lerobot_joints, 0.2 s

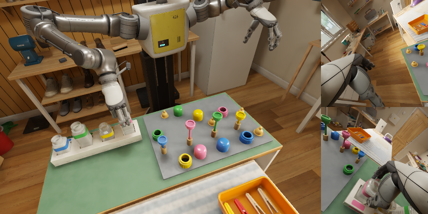R joints 86 103 -93 118 -109 48 -128, 524 -420 959, 0 -1 -100, 99 -13 0, 55, tips 13 15 134, 26 86 135, 7 87 135, -11 46 62. L joints 80 77 -57 143 72 -98 98, 531 241 1096, 0 0 -100, -96 -29 0, 104, tips 9 10 133, 25 -112 135, 7 -113 135, -11 -113 131. Torso joints 664. Base. Camera 1024 -445 1413, -70 26 -66, 42 90 -9
{"right_j1.pos": 85.6, "right_j2.pos": 102.6, "right_j3.pos": -92.9, "right_j4.pos": 118.0, "right_j5.pos": -109.0, "right_j6.pos": 47.7, "right_j7.pos": -127.5, "right_grip.pos": 53, "right_thumb_x.pos": 12.7, "right_thumb_y.pos": 14.8, "right_thumb_z.pos": 133.7, "right_index_x.pos": 25.8, "right_index_y.pos": 86.0, "right_index_z.pos": 135.5, "right_middle_x.pos": 7.2, "right_middle_y.pos": 86.7, "right_middle_z.pos": 135.4, "right_ring_x.pos": -10.9, "right_ring_y.pos": 45.7, "right_ring_z.pos": 61.5, "left_j1.pos": 79.6, "left_j2.pos": 77.4, "left_j3.pos": -56.5, "left_j4.pos": 143.1, "left_j5.pos": 71.8, "left_j6.pos": -98.0, "left_j7.pos": 98.1, "left_grip.pos": 100, "left_thumb_x.pos": 8.8, "left_thumb_y.pos": 9.9, "left_thumb_z.pos": 133.1, "left_index_x.pos": 24.9, "left_index_y.pos": -112.5, "left_index_z.pos": 134.8, "left_middle_x.pos": 6.5, "left_middle_y.pos": -112.6, "left_middle_z.pos": 135.3, "left_ring_x.pos": -11.4, "left_ring_y.pos": -113.3, "left_ring_z.pos": 131.3, "t1.pos": 664.3, "forward.pos": 0.0, "left.pos": 0.0, "turn_left.pos": 0.0}

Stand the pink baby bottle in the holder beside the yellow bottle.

{"right_j1.pos": 87.6, "right_j2.pos": 101.9, "right_j3.pos": -90.9, "right_j4.pos": 116.9, "right_j5.pos": -106.2, "right_j6.pos": 51.4, "right_j7.pos": -128.3, "right_grip.pos": 58, "right_thumb_x.pos": 12.2, "right_thumb_y.pos": 13.8, "right_thumb_z.pos": 133.7, "right_index_x.pos": 25.8, "right_index_y.pos": 87.5, "right_index_z.pos": 135.5, "right_middle_x.pos": 7.2, "right_middle_y.pos": 88.0, "right_middle_z.pos": 135.4, "right_ring_x.pos": -10.9, "right_ring_y.pos": 44.2, "right_ring_z.pos": 69.2, "left_j1.pos": 79.6, "left_j2.pos": 77.4, "left_j3.pos": -56.6, "left_j4.pos": 143.0, "left_j5.pos": 71.7, "left_j6.pos": -98.0, "left_j7.pos": 98.0, "left_grip.pos": 100, "left_thumb_x.pos": 8.8, "left_thumb_y.pos": 9.9, "left_thumb_z.pos": 133.1, "left_index_x.pos": 24.9, "left_index_y.pos": -112.5, "left_index_z.pos": 134.8, "left_middle_x.pos": 6.5, "left_middle_y.pos": -112.5, "left_middle_z.pos": 135.3, "left_ring_x.pos": -11.4, "left_ring_y.pos": -113.3, "left_ring_z.pos": 131.3, "t1.pos": 664.3, "forward.pos": 0.0, "left.pos": 0.1, "turn_left.pos": 0.0}
